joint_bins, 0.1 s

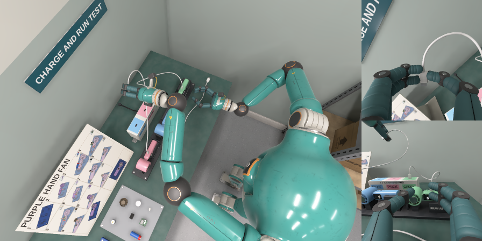R joints 31 76 -47 134 134 60 16, 510 -264 131, 99 11 1, 11 -99 0, 27, tips 0 -23 146, 12 22 147, -12 22 146. L joints 106 18 -57 68 11 -75 106, 745 -71 318, 96 1 -28, -22 -58 -78, 8, tips 0 17 129, 12 -6 130, -12 -10 131. Torso joints 427. Base. Camera 381 189 1012, 15 -31 -94, -90 -44 1

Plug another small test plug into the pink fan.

127 128 128 127 126 127 130 56 128 128 128 128 128 128 128 128 128 120 122 132 126 119 130 155 0 128 128 128 128 128 128 128 128 128 128 128 128 128
